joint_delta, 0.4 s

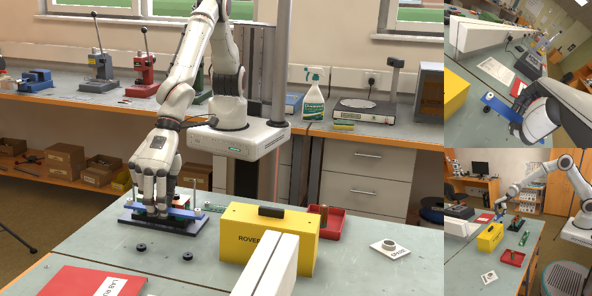R joints -17 33 93 -12 19 4, 745 218 124, 1 0 -100, 97 23 1, 23, tips 22 43 176, 34 88 177, 9 87 178, -15 61 79, -31 60 72. Torso joints 525. Base. Camera 1650 927 686, -81 -48 -33, -52 85 2

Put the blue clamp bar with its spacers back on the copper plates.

R522386579543545417485t501517495i499492498m499492496r500501500l501500500 B500500500
